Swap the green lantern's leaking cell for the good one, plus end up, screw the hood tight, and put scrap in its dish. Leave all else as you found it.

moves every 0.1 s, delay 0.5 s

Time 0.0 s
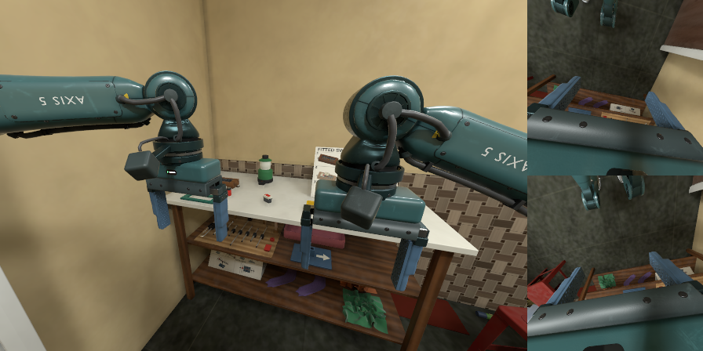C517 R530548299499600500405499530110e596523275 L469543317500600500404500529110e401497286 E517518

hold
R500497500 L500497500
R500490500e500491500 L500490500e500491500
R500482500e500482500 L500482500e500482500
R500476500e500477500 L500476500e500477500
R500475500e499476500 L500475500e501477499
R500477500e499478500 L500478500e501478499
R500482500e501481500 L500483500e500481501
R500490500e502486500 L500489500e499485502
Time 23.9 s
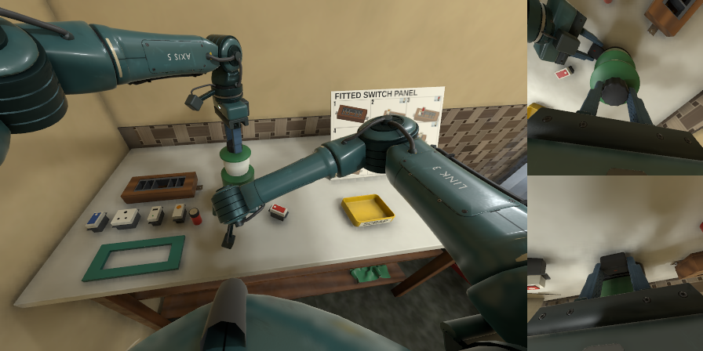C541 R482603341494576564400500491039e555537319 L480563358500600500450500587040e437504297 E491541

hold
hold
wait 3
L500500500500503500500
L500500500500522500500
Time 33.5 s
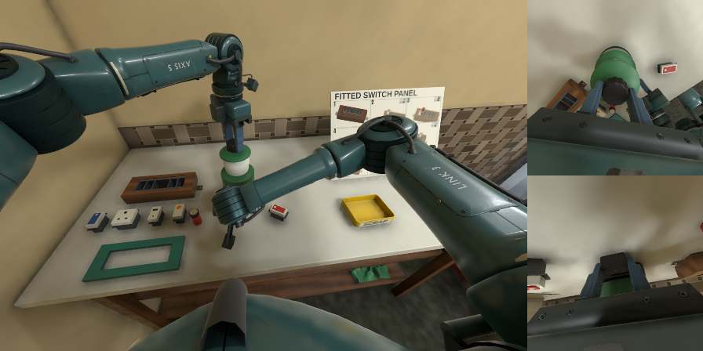C541 R482604341494576565400500491039e555537319 L480562358499600500584501445041e434512299 E491541

L500500499501447500500
L500499500501446500500
L500499500500447500500
L501498500500446500500
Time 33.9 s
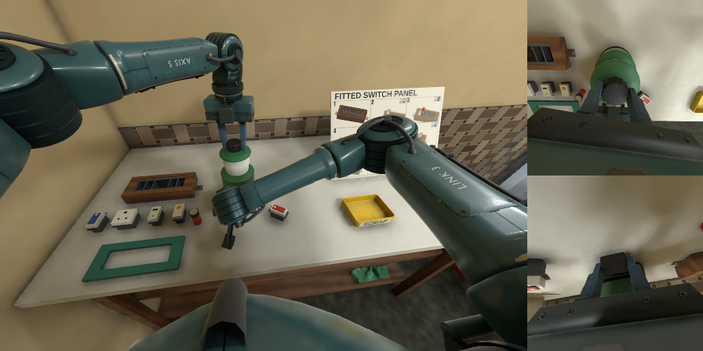C541 R482604341494576565400500491039e555537319 L480562358499600500599501512041e435510299 E491541

L501498499500446500500
L500497499501447500500
L500497499501447500500
L500497500500447500500
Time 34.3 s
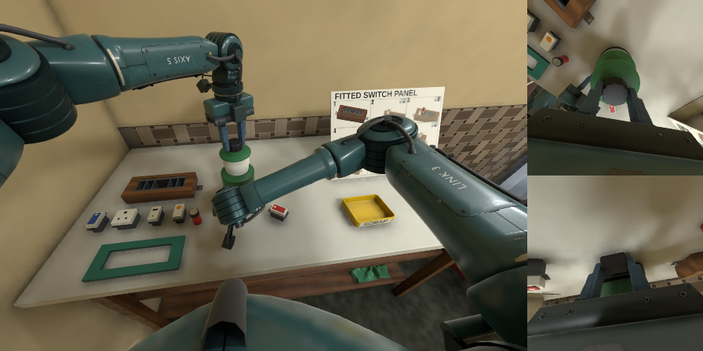C541 R482603341494576564400500491039e555537319 L480562358500600500561501579041e436508298 E491541

L500497500500450500500e505491497
L500497500501469500500
L500498500501489500500
L500499500500498500500
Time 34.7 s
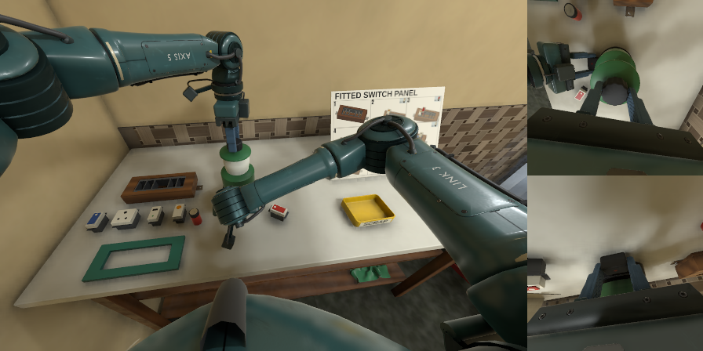C541 R482603341494576565400500491039e555537319 L480562358500600500486500599041e437505297 E491541

hold
L500498500
L500491500
R500499500500500500514 L500482500
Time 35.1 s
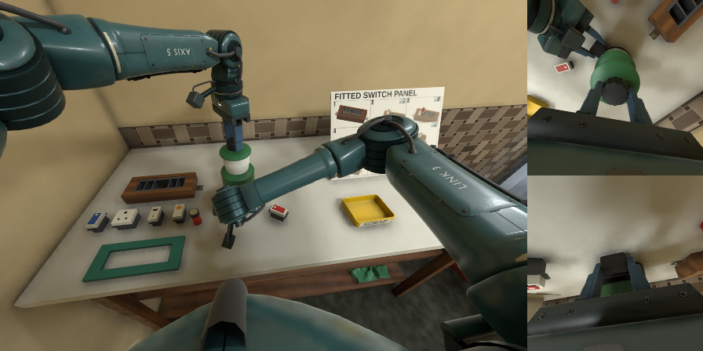C541 R482604341494577564400500491039e555537319 L480561358500600500441500581041e438503296 E491541

L500470500
L497463500
L481469499
R500500499 L464480499
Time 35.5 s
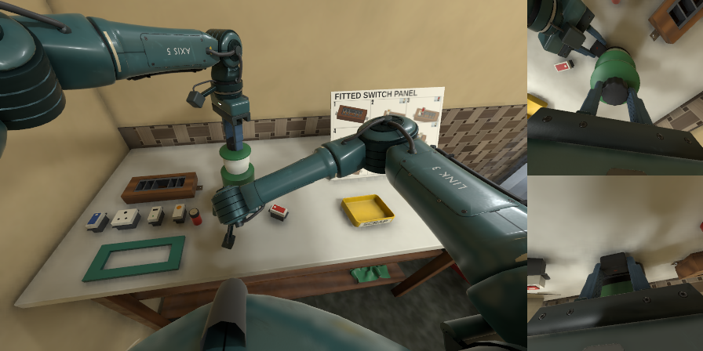C541 R482604341494576564400500491039e555537319 L481558358500600500441500581041e438503296 E491541

R500495495 L452491500
R500487491 L449497500
R501478486 L448499499
R502472485499500500503 L449500499
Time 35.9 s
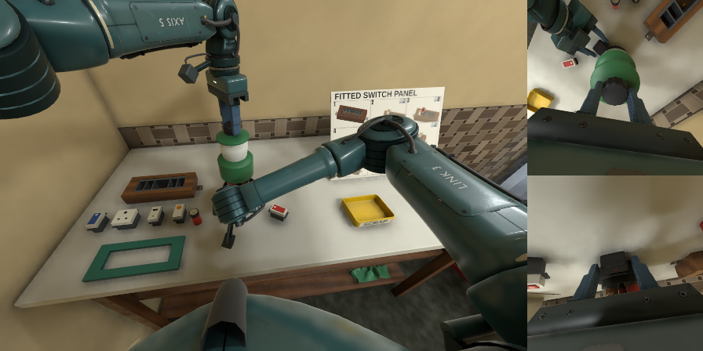C541 R482603341494576564400500491053e555537319 L475545358500600500441500581041e438498294 E491541

R501471494493500499500 L448503499
R500472506487500498496 L449507500
R499476515485500499500 L455511500
R498479519484500499497 L462513500
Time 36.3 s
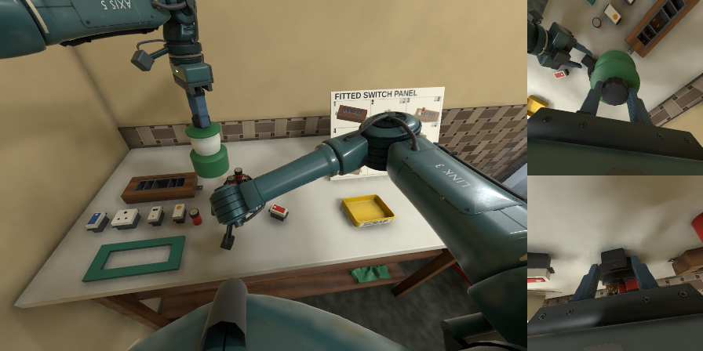C541 R482597336494577564400500490053e555534319 L453544358500600500441500581041e424496290 E491541

R498480520483500498500 L472510499
R498480519483500498500 L480506500
R499482517485500498500 L490503500
R499484515488500499500
